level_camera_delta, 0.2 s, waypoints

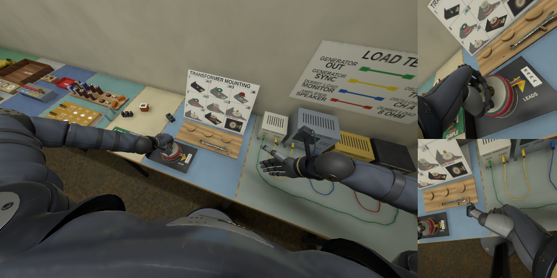R 196 506 194, -81 58 -1, 49 70 52, 30, tips 86 61 87, 21 106 124, 4 107 125, -13 107 121, -29 103 103. L -214 669 366, 0 100 -1, -34 -1 -94, 2, tips 18 -33 107, 18 -57 108, 6 -44 65, -10 -41 58, -21 -41 53. Base. Head 10 58. Camera 734, 0 84 54, 100 0 0

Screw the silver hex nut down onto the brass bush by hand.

R500500501500500500499t500500500i500499500m500500500r500500500l501501499 L501501501500555499498t500494496i501507496m500500498r500500500l500500499 B500500500 E500500
